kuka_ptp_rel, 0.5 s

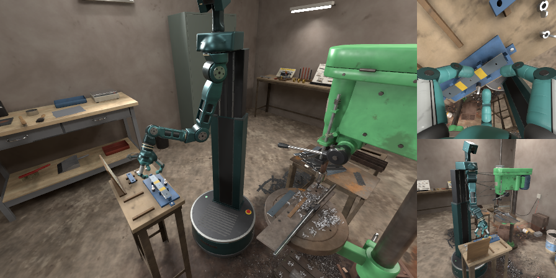R joints 40 12 101 23 -81 141, 417 -237 860, -3 -3 -100, -100 -2 3, 51, tips 0 -33 138, 31 18 139, -29 17 138. Torso joints 717. Base. Camera 981 446 1503, -77 -43 -47, -47 88 -4

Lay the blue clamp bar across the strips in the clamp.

PTP_REL {A1 7.50, A2 12.73, A3 -19.90, A4 -4.91, A5 11.68, A6 9.89}
GRIP(49.9)
SET_index({index_x -1.1, index_y -0.8, index_z -0.3})
